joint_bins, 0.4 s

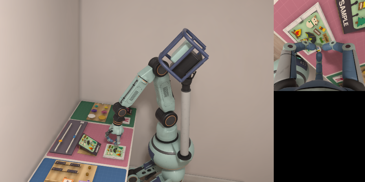R joints -12 1 134 -6 31 93, 313 64 54, 6 0 -100, 24 -97 2, 21, tips 0 -19 133, 15 9 132, -16 9 133. Torso joints 165. Base. Camera 495 1226 1004, -22 -88 -43, -98 19 11

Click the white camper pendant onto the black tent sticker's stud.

119 141 128 126 126 141 11 128 128 128 128 128 128 128 128 128 128 128 128 128
